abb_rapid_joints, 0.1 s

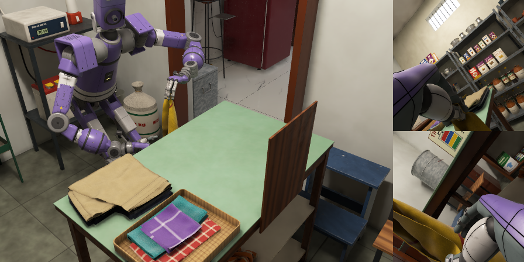R joints 37 38 -53 88 20 28 98, 424 -25 711, 8 100 0, 100 -8 0, 37, tips 15 21 124, 21 73 125, 4 73 125, -12 74 122. L joints 90 64 -75 120 157 -21 -90, 446 36 932, 18 -70 -69, -16 67 -72, 0, tips 13 -44 125, 22 -50 126, 5 -51 127, -13 -47 121. Torso joints 348. Base. Camera 1616 -1067 1766, -56 63 -54, 75 66 -2
T_ROB_R: MoveAbsJ [36.6,38.1,-53.2,88.1,19.8,28.5,98.4], vmax, fine, tool0;
T_ROB_R: g_MoveTo 36.9;
T_ROB_R: Set_thumb [15.3,21.1,124.0];
T_ROB_R: Set_index [20.8,72.9,125.4];
T_ROB_R: Set_middle [4.0,73.2,125.1];
T_ROB_R: Set_ring [-12.4,73.8,121.8];
T_ROB_L: MoveAbsJ [89.7,64.5,-75.4,119.6,157.5,-21.4,-89.6], vmax, fine, tool0;
T_ROB_L: g_MoveTo 0.0;
T_ROB_L: Set_thumb [13.2,-43.8,125.0];
T_ROB_L: Set_index [22.0,-50.0,125.5];
T_ROB_L: Set_middle [5.1,-50.5,127.2];
T_ROB_L: Set_ring [-12.8,-46.9,121.4];
Set_torso [348.2];
Set_base [0.0,0.0,0.0];

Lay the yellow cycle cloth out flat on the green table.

T_ROB_R: MoveAbsJ [37.5,36.4,-54.0,87.9,19.3,27.3,98.1], vmax, fine, tool0;
T_ROB_R: g_MoveTo 36.6;
T_ROB_R: Set_thumb [15.4,21.0,124.0];
T_ROB_R: Set_index [20.8,72.7,126.1];
T_ROB_R: Set_middle [4.0,72.9,125.1];
T_ROB_R: Set_ring [-12.4,74.6,121.8];
T_ROB_L: MoveAbsJ [89.7,64.5,-75.3,119.6,157.5,-21.4,-89.6], vmax, fine, tool0;
T_ROB_L: g_MoveTo 0.4;
T_ROB_L: Set_thumb [19.7,-80.7,105.8];
T_ROB_L: Set_index [18.1,-27.8,114.1];
T_ROB_L: Set_middle [5.2,-36.6,119.2];
T_ROB_L: Set_ring [-12.7,-47.0,121.1];
